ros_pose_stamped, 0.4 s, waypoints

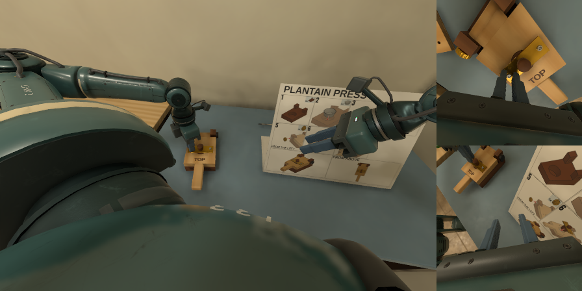R 435 48 188, -6 60 -80, 100 7 -2, 38. L 283 365 68, 1 0 -100, -31 -95 0, 12. Base. Head 42 48. Camera 88 53 467, 50 45 -74, 67 -74 0
right_pose: {position: {x: 0.4354, y: 0.0483, z: 0.1882}, orientation: {x: -0.650, y: -0.692, z: -0.207, w: 0.237}}
right_gripper: {position: 0.0381}
left_pose: {position: {x: 0.2834, y: 0.3647, z: 0.0677}, orientation: {x: -0.988, y: 0.155, z: -0.003, w: 0.001}}
left_gripper: {position: 0.0120}
base: {forward: 0.0000, left: 0.0000, turn_left: 0.000}
head: {pan: 0.733, tilt: 0.839}

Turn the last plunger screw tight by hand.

left_pose: {position: {x: 0.2834, y: 0.3646, z: 0.0687}, orientation: {x: -0.979, y: -0.206, z: -0.002, w: 0.001}}
left_gripper: {position: 0.0229}
base: {forward: -0.0001, left: 0.0000, turn_left: 0.000}
